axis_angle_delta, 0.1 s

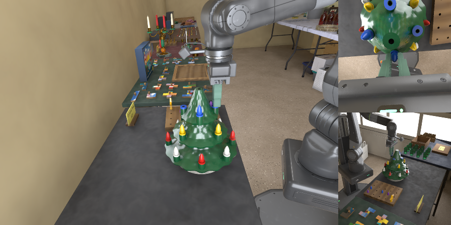R 404 148 216, 0 0 -100, 33 -94 0, 13. Base. Camera 300 649 478, 40 -77 -50, -90 -42 -9

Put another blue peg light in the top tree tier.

position: 0.0 0.0 0.0; rotation: 0.61 -0.78 -0.10 0.1; gripper: 2.8
base: 0.0 0.0 0.0
